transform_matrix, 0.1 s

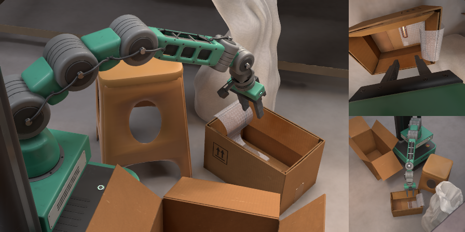R 582 -501 276, 30 -21 -93, 51 86 -3, 48. Camera -799 -585 1385, 75 19 -64, 24 -97 0
matrix: -0.804 0.513 0.300 0.582 0.469 0.858 -0.210 -0.501 -0.365 -0.028 -0.930 0.276; gripper: 0.048

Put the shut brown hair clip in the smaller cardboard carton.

done
